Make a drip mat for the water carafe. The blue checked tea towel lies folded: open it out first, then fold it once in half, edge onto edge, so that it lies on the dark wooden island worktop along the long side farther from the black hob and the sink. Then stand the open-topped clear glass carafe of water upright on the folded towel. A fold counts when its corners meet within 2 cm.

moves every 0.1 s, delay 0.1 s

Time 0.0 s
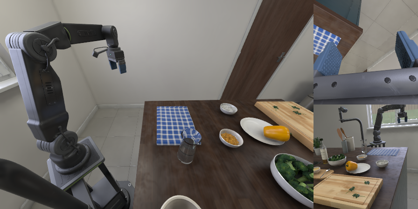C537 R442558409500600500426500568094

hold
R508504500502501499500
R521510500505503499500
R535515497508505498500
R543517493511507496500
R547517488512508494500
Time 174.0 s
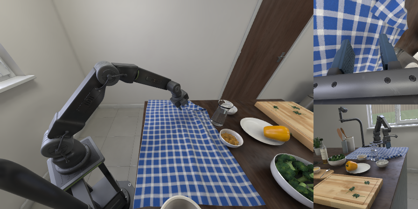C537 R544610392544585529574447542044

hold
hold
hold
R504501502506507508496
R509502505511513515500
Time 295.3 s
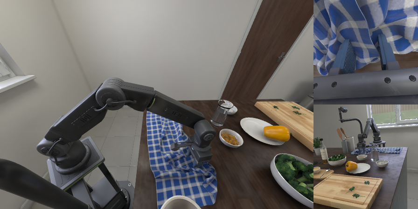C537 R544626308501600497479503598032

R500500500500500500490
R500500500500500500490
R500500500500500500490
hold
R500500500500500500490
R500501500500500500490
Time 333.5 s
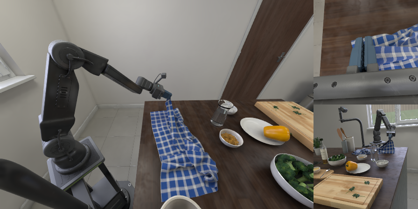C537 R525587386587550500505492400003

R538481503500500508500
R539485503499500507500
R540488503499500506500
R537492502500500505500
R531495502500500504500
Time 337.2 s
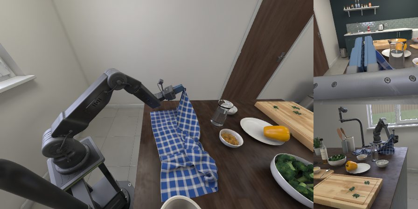C537 R541578397588453500496493400003

R491504501500500503500
R482508502500500506500
R473512503500500510500
R470515502500500512500
R467516502500500513500
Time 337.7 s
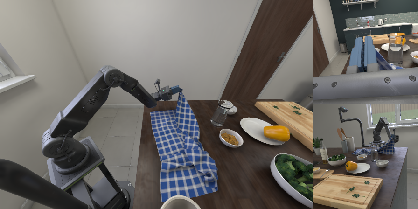C537 R533582398593463500497492400003

R467518501500500512500
R468520500500500511500
R469521499500500509500
R471523497500500509500
R472525495500501509500
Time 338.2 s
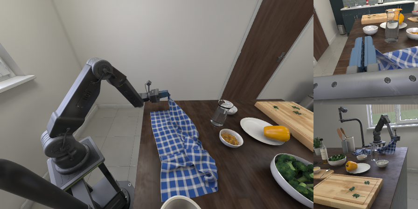C537 R516592397598482501499491400003

R474526494500501509500
R475526493500500508500
R478524492500500507500
R482521491500500506500
R487516493500500504500
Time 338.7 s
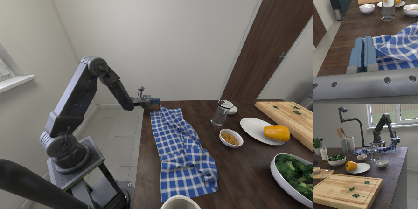C537 R503605394600496500500491400003

R491512494500500503500
R495507497
hold
hold
hold
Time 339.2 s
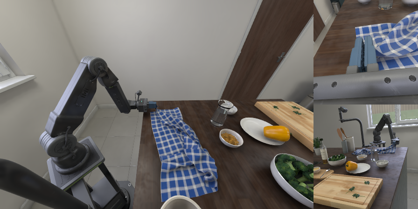C537 R500610391600500500500491400003

hold
R498497499502500495500
R495496497505500489500
R493496496506499486500
R494496496505499486532
R497497497503500491500
R499499499
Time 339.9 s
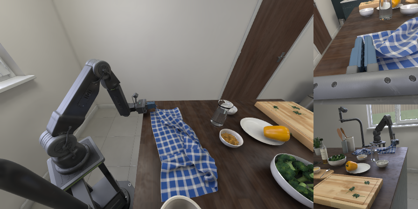C537 R497608390598481501500499400003

R500499500501500499500
hold
hold
hold
hold
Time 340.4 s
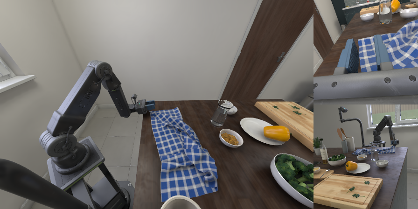C537 R497608390598479500500500400035

R499499500500500501500
R497495500500500506500
R495490500500500511500
R496488499500500514500
R497489498500500516500
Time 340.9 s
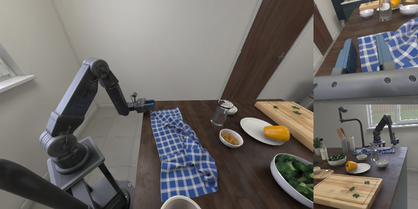C537 R496605390599489500500500400035

R497493499500500516500
R498496499500500516500
R500498499500500517500
R500498499500500517500
R500498499500500516500
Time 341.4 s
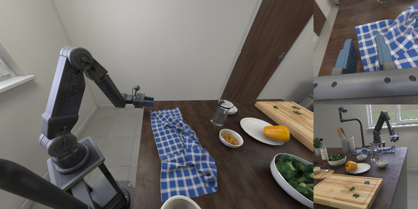C537 R495602389598519500500500400035

R500497498500500516500
R500497498500500517500
R499498499500500516500
R499499500500500510500
hold
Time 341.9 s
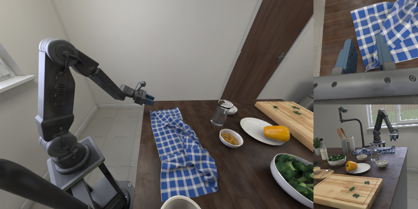C537 R495601388589546500501500400035

hold
R508502499502504509516
R515505499505507518500
R518506499507508522500
R517506500506508522500
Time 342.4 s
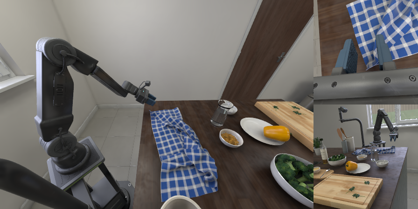C537 R499602388579561497494504400035

R517506500506508522500
R517506500506508522500
R516506500507508522500
R514507500507508523500
R513508501506508523500
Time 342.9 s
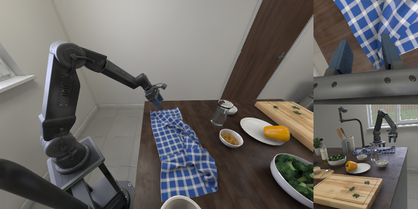C537 R508605388548587497477509403051

R512508501506509522510
R511508501506514516500
R510508500505519510500
R509509500503523506500
R510509500503524505500
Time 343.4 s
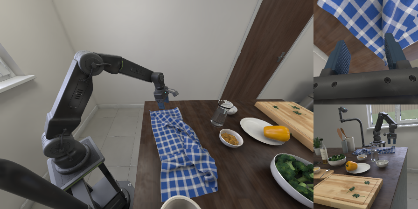C537 R514609389520598498451509413061

R509510500503524505500
R509510500503524505500
R508510500503524505500
R508510500503524505500
R508511500503524505500
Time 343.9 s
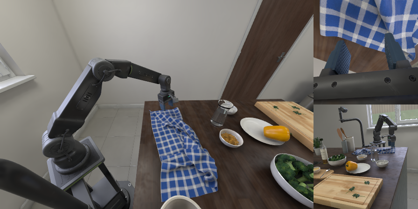C537 R519614389510599497418506443061

R507511501503524505500
R506510501503523505500
R505510501503522504500
R505515500502515503500
R504520500501507501500
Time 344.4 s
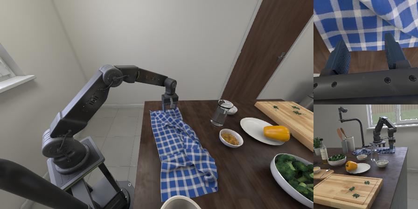C537 R522620389501600500402501482061

R502520500500502501500
R500514501
R498507508500501500500
R494502516
R491502523500502500500
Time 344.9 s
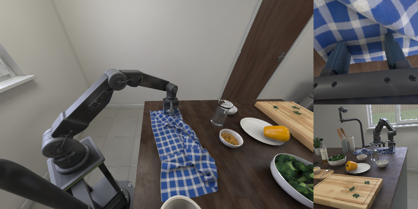C537 R523627391500600500401500486061

R489502526500503500500
R489502529500503500500
R489502529500502500500
R489502529500502500500
R488502529500503500500
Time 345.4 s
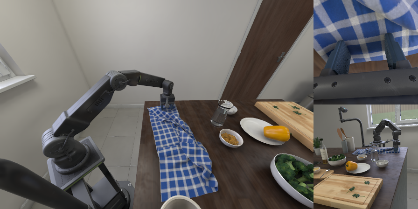C537 R517627405500600500400500491061

R488502528500503500500
R489502527500502500500
R491502523500502501500
R493501518500502500500
R496496510
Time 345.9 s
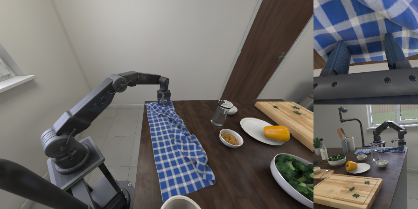C537 R512627418500600500400500495061

R498488504
R500473501
R500464500
R500473500
hold
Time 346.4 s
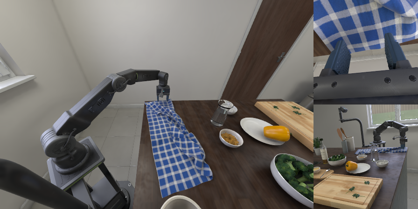C537 R512616419500600501400500496061

hold
hold
hold
R505497487497500500484
R510493474495500500500
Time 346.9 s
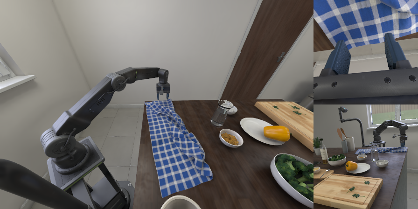C537 R512614418500600499400500496061

R515488461493501500500
R517486454492501500500
R520486450491501500500
R521487449490501500500
R521489448489501500500
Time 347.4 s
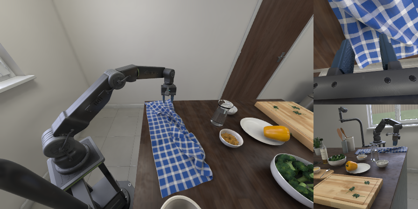C537 R522608394500599485400500497045

R522492447489501500500
R523497448489502500500
R524500448488502500500
R525501448488502500500
R525501448488502500500
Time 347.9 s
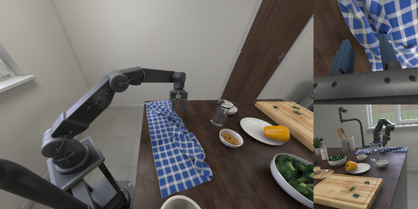C537 R534606367499594465400499501045

R525502449489502500500
R524503450488502501500
R522503451488502500500
R519505455489502500500
R515509462493501500500
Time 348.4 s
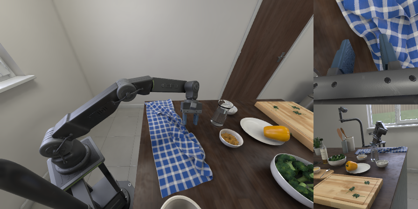C537 R546607341497585447400500504045

R510512470
R505513479
R502511486
R500506493
hold
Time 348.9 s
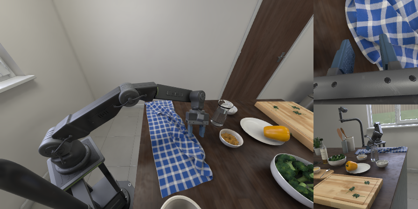C537 R549613331497583445400499504045

R500500500
hold
hold
R498500499504514494496
R495500498509528489500
R495499497512534486500
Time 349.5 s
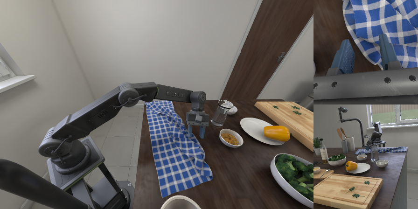C537 R548613330494587451403506524041

R495499499513533486500
R496500498512533486500
R497501498512534487500
R498501499512534487500
R498501499511534487500
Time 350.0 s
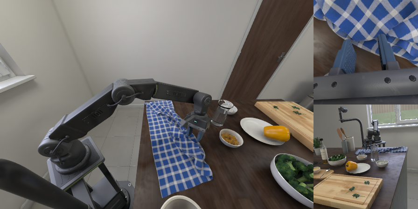C537 R547613329494597476438515577041

R498501498508535489500
R498502498506537493500
R499504499505537496500
R500505498504537496500
R501506498504538496500
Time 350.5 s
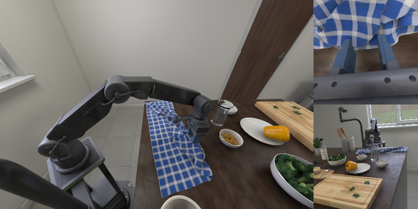C537 R546615328496599490500510599041

R501506499504538496500
R501507500504538496500
R501509500504535496500
R501517499503522498500
R500523499501509499500
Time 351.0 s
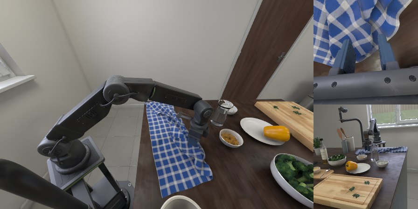C537 R547621328499600499558502581041

R500523500
R500516500
R500508500
hold
hold
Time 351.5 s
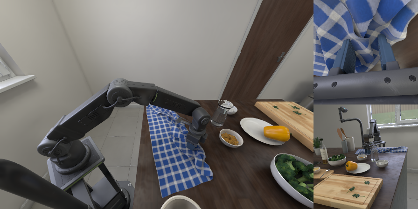C537 R547627328500600498559501581041

hold
R500502500
R500503500
hold
R500504500
R499504499500499501510
R498503498
R497503496500500500521
R495504494
R495503493500500500532
R495503494
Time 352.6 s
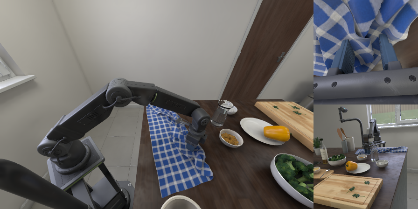C537 R546627326500600499559501581053

R495503494499500501525
R495503494
R495504494500500501518
R496504494
R496504495
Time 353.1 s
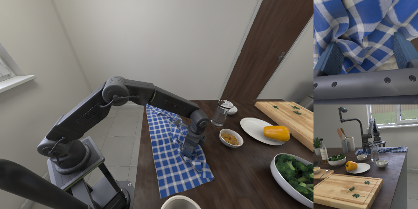C537 R544627323500600499559501581094

hold
hold
hold
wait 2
R498498499
R498491498
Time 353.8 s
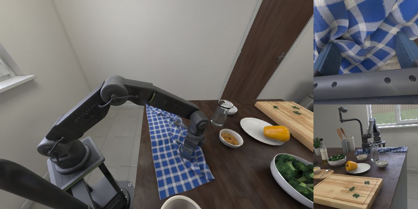C537 R543626323499600499559501581094

R499484499
R500481500500499500490
R500486500500500500460
R499493499500500500460
R499497499500500500460
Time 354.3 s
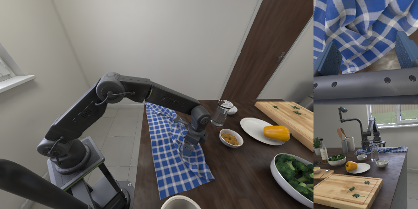C537 R542620322499600499558502581092

R500501499500500500460
R500509500500500500460
R500516500500500500468
R500517500
R500513500
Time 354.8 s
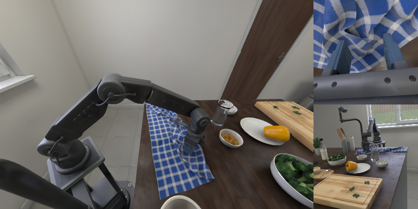C537 R542625322499600499558502581047

R500509500
R500506500
R500504500
R500503500500500500509
R498503498
R497503496500500500519
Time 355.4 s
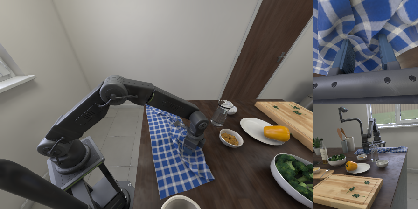C537 R542627322499600499558501581042

R496503495
R496503495500500500525
R496503495
R496503494500500501517
R496503494
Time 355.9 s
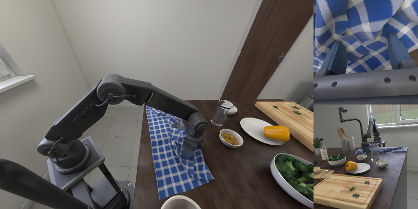C537 R541627319499600499558501581079

R496503495
hold
hold
hold
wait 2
R498496499
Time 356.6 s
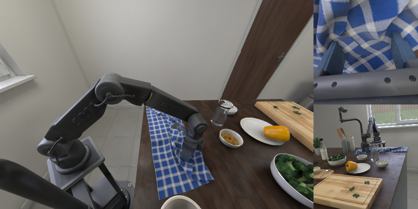C537 R540627318499600499558501581080

R498489499499501500490
R499483499500508500490
R498482499500516500464
R497485497500524500500
R496487497500529499500
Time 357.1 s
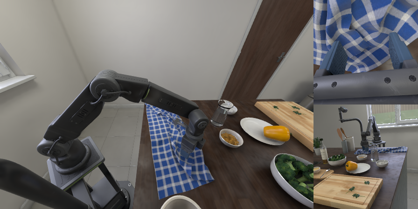C537 R539619318499600499574501568070

R496489497500531499500
R497489498501532499500
R497490498501531499500
R497490498500528499500
R498494499500518500500
